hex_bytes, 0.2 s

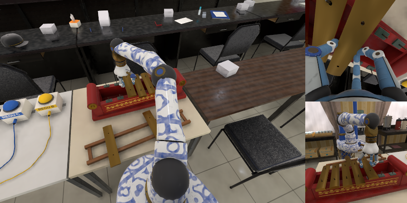R -176 596 668, -1 100 0, -95 -1 -31, 31, tips 0 -53 146, 6 6 143, -6 6 143. Base. Camera 754, 0 75 66, 100 0 0

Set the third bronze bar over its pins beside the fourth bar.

7FF807848800800800E368007FC7EE8008008007F37FF80D800800800
